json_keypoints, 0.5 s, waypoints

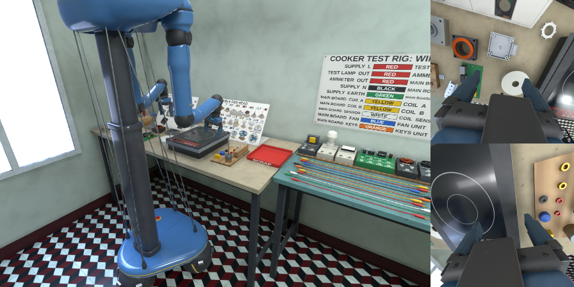R 390 -144 119, 0 18 -98, 1 -98 -18, 94. L 408 306 183, 6 -1 -100, 6 -100 1, 94. Base. Camera -690 -987 612, 74 56 -38, 60 -80 -2
{"right": {"points": [390.0, -165.8, 236.9, 389.5, -87.6, 129.5, 390.4, -199.6, 108.5]}, "left": {"points": [400.5, 307.2, 302.4, 411.6, 249.0, 183.5, 404.6, 362.8, 181.8]}, "base": [0.0, 0.0, 0.000]}

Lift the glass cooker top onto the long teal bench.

{"right": {"points": [390.2, -165.9, 236.8, 389.7, -87.7, 129.4, 390.6, -199.7, 108.3]}, "left": {"points": [387.9, 135.2, 259.1, 388.6, 60.0, 149.6, 388.4, 172.6, 131.6]}, "base": [0.1, 0.0, 0.000]}
